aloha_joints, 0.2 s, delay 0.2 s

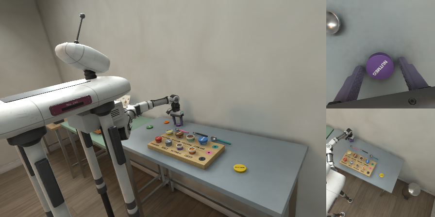R joints -44 89 93 64 -91 -87 -20, 874 134 17, 0 -1 -100, 0 100 -1, 63. Torso joints 666. Base. Camera -228 -841 649, 67 68 -31, 67 -73 -16
[-0.769, 1.549, 1.614, 1.115, -1.580, -1.516, -0.348, 0.57, 0.666, 0.000, 0.000, 0.000]

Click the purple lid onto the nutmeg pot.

[-0.769, 1.546, 1.616, 1.116, -1.577, -1.512, -0.349, 0.32, 0.666, 0.000, 0.000, 0.000]
